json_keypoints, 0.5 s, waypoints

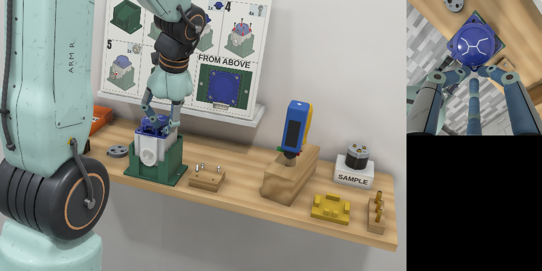R 349 -8 154, 16 17 -97, 27 -95 -12, 14, tips 0 -15 147, 13 8 147, -13 7 146. Base. Camera -482 -350 591, 85 26 -46, 32 -95 6
{"arm": {"points": [329.2, -29.0, 270.9, 343.9, 8.0, 156.4, 353.1, -24.6, 152.1], "thumb": [0.0, -15.3, 146.8], "index": [13.3, 7.6, 146.6], "middle": [-12.7, 7.3, 146.4]}, "base": [0.0, 0.0, 0.000]}

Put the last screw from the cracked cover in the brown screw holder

{"arm": {"points": [329.2, -27.8, 252.5, 344.8, 9.1, 138.1, 353.9, -23.8, 133.9], "thumb": [0.0, -15.5, 146.9], "index": [13.2, 7.4, 146.8], "middle": [-13.0, 7.4, 146.5]}, "base": [-0.4, 0.4, 0.000]}
